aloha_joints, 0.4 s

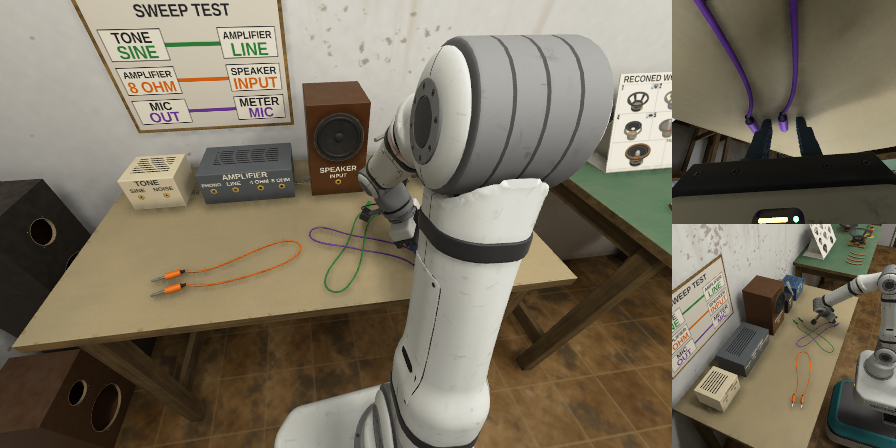R joints 9 10 125 -36 66 136, 376 -173 836, -32 -49 -81, 84 -55 0, 31. Torso joints 294. Base. Camera 4 131 1331, 71 -17 -68, -23 -97 0
[0.162, 0.171, 2.189, -0.632, 1.152, 2.366, 0.28, 0.294, 0.000, 0.000, 0.000]

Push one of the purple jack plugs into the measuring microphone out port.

[0.164, 0.171, 2.188, -0.629, 1.151, 2.362, 0.00, 0.294, 0.000, 0.000, 0.000]
